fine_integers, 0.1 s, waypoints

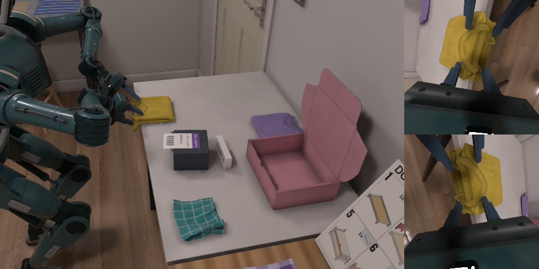R 431 -47 18, 69 32 -65, 69 0 72, 46. L 431 46 20, 69 -32 -65, -69 -2 -72, 47. Base. Camera 385 -1210 830, 20 76 -61, 97 -23 3
43063,-4663,1799,16899,19534,10756,4629,43110,4593,2026,-17133,19423,-10881,4740,0,0,0

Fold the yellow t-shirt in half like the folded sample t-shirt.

44370,-4586,1983,16788,19462,10945,4629,44448,4610,2253,-17029,19356,-10984,4839,28,1,0
